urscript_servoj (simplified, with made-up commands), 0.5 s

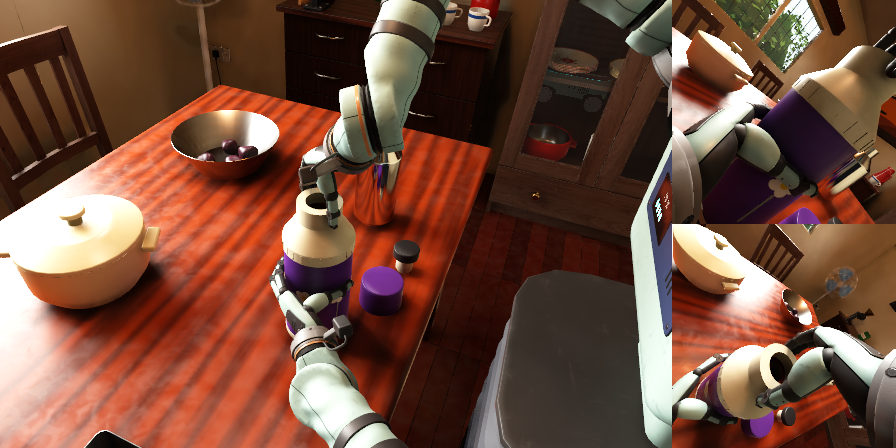R joints 114 36 -118 112 99 -87 168, 449 -112 256, 0 0 -100, 76 -65 0, 67, tips 13 -1 105, 18 79 106, 3 79 105. L joints 19 3 -36 66 146 -27 -31, 447 -104 128, -4 -100 3, -100 4 0, 81, tips 13 13 101, 18 -97 98, 4 -98 100. Torso joints 328. Base. Camera 227 407 674, 28 -73 -63, -92 -38 4
right: servoj([1.9982, 0.6196, -2.0655, 1.9633, 1.7295, -1.5175, 2.9271])
right: rq_move(42)
right: set_thumb([0.013, -0.001, 0.105])
right: set_index([0.018, 0.079, 0.106])
right: set_middle([0.003, 0.079, 0.105])
left: servoj([0.3303, 0.0555, -0.6196, 1.1573, 2.5485, -0.4649, -0.5448])
left: rq_move(0)
left: set_thumb([0.013, 0.013, 0.101])
left: set_index([0.018, -0.097, 0.098])
left: set_middle([0.004, -0.098, 0.100])
set_torso([0.328])
set_base([0.000, 0.000, 0.0000])

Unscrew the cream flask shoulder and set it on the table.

right: servoj([1.9840, 0.6198, -2.0668, 1.9633, 1.7034, -1.5092, 2.9184])
right: rq_move(121)
right: set_thumb([0.016, 0.048, 0.093])
right: set_index([0.017, 0.046, 0.100])
right: set_middle([0.003, 0.059, 0.102])
left: servoj([0.3314, 0.0536, -0.6173, 1.1528, 2.5492, -0.4677, -0.5467])
left: set_thumb([0.011, -0.021, 0.106])
left: set_index([0.018, -0.078, 0.103])
left: set_middle([0.003, -0.081, 0.103])
